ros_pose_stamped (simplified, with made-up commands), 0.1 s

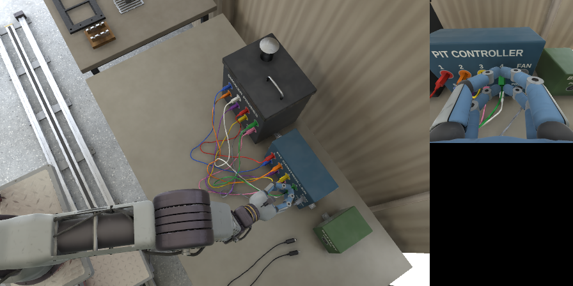R 839 -178 135, 94 5 -35, 5 -100 0, 0, tips 19 -7 145, 18 5 144, -18 10 146, -18 -8 146. Base. Camera 538 -224 1175, 15 29 -95, 88 -47 0
pose: {position: {x: 0.8386, y: -0.1781, z: 0.1346}, orientation: {x: -0.820, y: -0.022, z: -0.571, w: 0.013}}
gripper: {position: 0.0000}
thumb: {thumb_x: 0.0185, thumb_y: -0.0071, thumb_z: 0.1451}
index: {index_x: 0.0184, index_y: 0.0046, index_z: 0.1443}
middle: {middle_x: -0.0184, middle_y: 0.0101, middle_z: 0.1457}
ring: {ring_x: -0.0184, ring_y: -0.0084, ring_z: 0.1458}
base: {forward: 0.0000, left: 0.0000, turn_left: 0.000}

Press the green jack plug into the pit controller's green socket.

pose: {position: {x: 0.8489, y: -0.1780, z: 0.1356}, orientation: {x: -0.819, y: -0.023, z: -0.573, w: 0.013}}
thumb: {thumb_x: 0.0185, thumb_y: -0.0015, thumb_z: 0.1427}
index: {index_x: 0.0184, index_y: -0.0031, index_z: 0.1408}
middle: {middle_x: -0.0184, middle_y: -0.0019, middle_z: 0.1407}
ring: {ring_x: -0.0184, ring_y: 0.0034, ring_z: 0.1406}
base: {forward: 0.0000, left: 0.0001, turn_left: 0.000}
